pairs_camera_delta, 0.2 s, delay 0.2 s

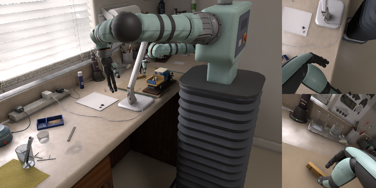R 6 -140 1599, -14 93 34, -49 -36 79, 15, tips 13 18 105, 13 56 106, 6 36 62. L -101 -44 986, 41 81 -41, 24 -53 -81, 81, tips 13 10 103, 18 -89 104, 3 -90 105. Base. Camera 612, -4 -90 -43

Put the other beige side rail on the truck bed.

R: position x=+1 y=+4 z=+1 rotation rx=+0.4 ry=+2.1 rz=+0.6 grip=-5 thumb thumb_x=+0 thumb_y=+4 thumb_z=+0 index index_x=+0 index_y=-2 index_z=+0 middle middle_x=-1 middle_y=+0 middle_z=+0 | L: position x=+0 y=+0 z=+0 | base forward=+0 left=+0 turn_left=+0.0
